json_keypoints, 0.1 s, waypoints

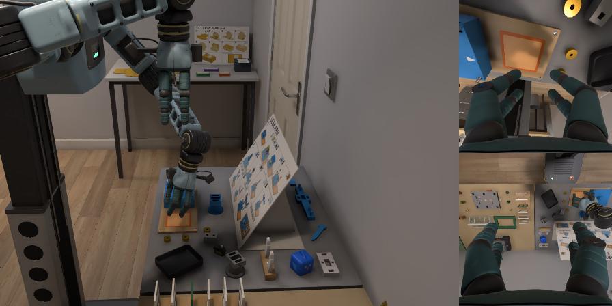R 343 -337 1292, 0 0 -100, 0 100 0, 112, tips 19 -66 131, 19 66 131, -19 66 131, -19 -66 131. L 311 -65 878, -31 -6 -95, 19 -98 0, 42, tips 19 29 131, 19 -29 131, -19 -30 131, -19 30 131. Base. Camera 388 -1146 1572, 7 90 -43, 100 -7 2
{"right": {"points": [343.1, -337.7, 1411.5, 342.9, -403.2, 1291.3, 342.7, -271.5, 1291.7], "thumb": [18.6, -65.9, 131.2], "index": [18.6, 65.7, 131.2], "middle": [-18.6, 65.7, 131.2], "ring": [-18.6, -65.7, 131.2]}, "left": {"points": [348.2, -58.0, 991.7, 317.2, -95.3, 877.6, 305.3, -34.0, 877.8], "thumb": [18.6, 29.3, 131.0], "index": [18.6, -29.4, 131.0], "middle": [-18.6, -29.7, 131.1], "ring": [-18.6, 29.5, 131.1]}, "base": [0.0, 0.0, 0.000]}

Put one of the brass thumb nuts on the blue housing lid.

{"right": {"points": [342.8, -336.9, 1411.7, 342.8, -402.6, 1291.6, 342.6, -270.9, 1291.8]}, "left": {"points": [328.7, -66.5, 978.4, 329.1, -116.2, 864.8, 280.1, -77.3, 864.8], "index": [18.6, -29.5, 131.0]}, "base": [0.3, 0.0, 0.000]}
